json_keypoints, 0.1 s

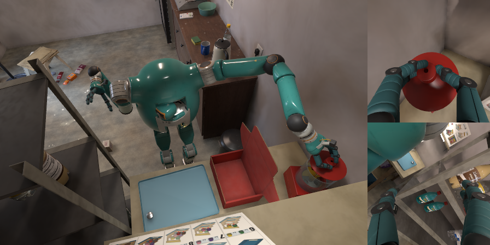R 1 -375 301, 97 5 -23, 22 -47 86, 126, tips 0 -75 146, 12 74 147, -12 74 147. L 643 559 326, 61 54 -59, 53 -82 -20, 22, tips 0 21 145, 12 -9 142, -12 -27 147. Base. Camera 849 -73 1132, -58 11 -81, 26 97 -6
{"right": {"points": [-115.5, -380.0, 328.2, -14.9, -340.5, 238.6, 17.4, -408.5, 363.8], "thumb": [0.0, -74.9, 145.6], "index": [11.5, 73.7, 146.7], "middle": [-11.5, 73.7, 146.7]}, "left": {"points": [570.2, 494.5, 396.9, 654.1, 541.4, 322.0, 631.6, 576.1, 330.5], "thumb": [0.0, 21.0, 144.9], "index": [11.5, -9.1, 142.1], "middle": [-11.5, -27.5, 146.9]}, "base": [0.0, 0.0, 0.000]}

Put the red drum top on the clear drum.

{"right": {"points": [-115.5, -380.0, 328.2, -14.9, -340.5, 238.5, 17.4, -408.5, 363.7], "index": [11.5, 73.6, 146.8], "middle": [-11.5, 73.6, 146.8]}, "left": {"points": [570.3, 494.4, 374.0, 650.1, 547.5, 300.5, 635.5, 570.0, 306.0], "thumb": [0.0, 5.7, 139.5], "index": [11.5, -8.8, 141.9], "middle": [-11.5, -3.6, 139.0]}, "base": [-0.2, -0.1, 0.000]}
